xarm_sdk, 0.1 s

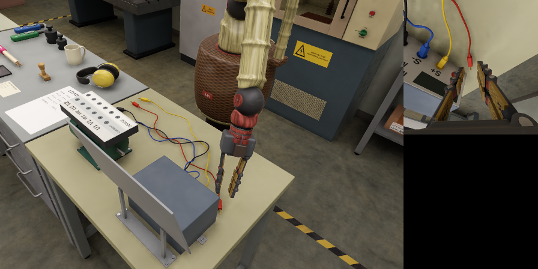R 596 416 74, 33 12 -94, -66 74 -14, 30. Camera 1095 699 757, -60 -47 -65, -67 74 7
arm.set_servo_cartesian([596.1, 415.7, 74.1, -171.6, 18.8, -135.5])
arm.set_gripper_position(193)

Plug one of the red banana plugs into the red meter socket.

arm.set_servo_cartesian([597.3, 416.1, 58.2, -171.2, 19.1, -134.1])
